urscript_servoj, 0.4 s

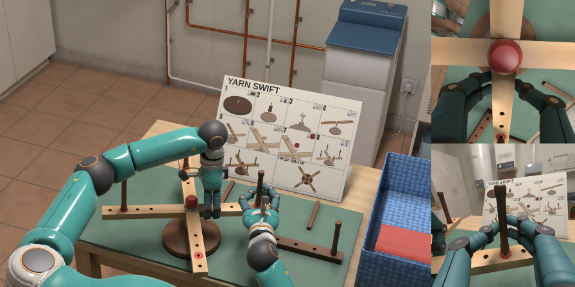R joints 50 24 -24 112 -13 -44 133, 644 -51 163, 95 32 2, 32 -95 -4, 6, tips 0 -12 144, 12 11 146, -12 11 146. L joints 107 36 -62 68 -95 101 80, 591 65 112, 0 2 -100, 90 44 1, 27, tips 0 23 145, 12 -22 146, -12 -22 146. Torso joints 417. Base. Camera -645 -374 1225, 78 27 -57, 34 -94 2
servoj([0.8697, 0.4153, -0.4273, 1.9612, -0.2327, -0.7688, 2.3256]) # right
rq_move(243) # right
set_thumb([0.000, -0.012, 0.144]) # right
set_index([0.012, 0.011, 0.146]) # right
set_middle([-0.012, 0.011, 0.146]) # right
servoj([1.8667, 0.6334, -1.0826, 1.1842, -1.6578, 1.7599, 1.3999]) # left
rq_move(200) # left
set_thumb([0.000, 0.023, 0.145]) # left
set_index([0.012, -0.022, 0.146]) # left
set_middle([-0.012, -0.022, 0.146]) # left
set_torso([0.417])
set_base([0.000, 0.000, 0.0000])

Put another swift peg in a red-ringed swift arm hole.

servoj([0.8455, 0.3987, -0.4307, 1.9397, -0.2574, -0.7507, 2.3274]) # right
rq_move(255) # right
set_thumb([0.000, 0.017, 0.126]) # right
set_index([0.012, -0.014, 0.133]) # right
set_middle([-0.012, -0.014, 0.133]) # right
servoj([1.8724, 0.6311, -1.0812, 1.1765, -1.6579, 1.7609, 1.3949]) # left
rq_move(230) # left
set_thumb([0.000, -0.009, 0.129]) # left
set_index([0.012, 0.006, 0.133]) # left
set_middle([-0.012, 0.007, 0.133]) # left
set_base([0.000, 0.000, 0.0001])
